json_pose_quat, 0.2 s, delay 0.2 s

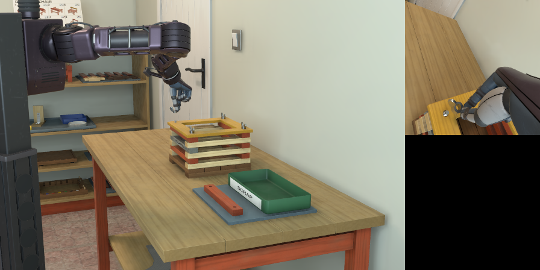R 473 -243 202, 0 0 -100, 100 2 0, 0, tips 13 30 105, 14 41 105, 5 38 56, -8 34 50, -18 34 46. Base. Camera -1029 -1426 544, 79 57 -23, 58 -81 -1
{"arm": {"position": [0.473, -0.243, 0.202], "rotation": [0.001, 0.700, 0.714, -0.001], "gripper": 0.000, "thumb": [0.013, 0.030, 0.105], "index": [0.014, 0.041, 0.105], "middle": [0.005, 0.038, 0.056], "ring": [-0.008, 0.034, 0.050], "little": [-0.018, 0.034, 0.046]}, "base": [0.000, 0.000, 0.000]}

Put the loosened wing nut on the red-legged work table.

{"arm": {"position": [0.437, -0.217, 0.213], "rotation": [-0.011, 0.621, 0.784, -0.009], "thumb": [0.013, 0.039, 0.102], "index": [0.015, 0.036, 0.103], "middle": [0.005, 0.037, 0.056], "ring": [-0.008, 0.034, 0.051]}}
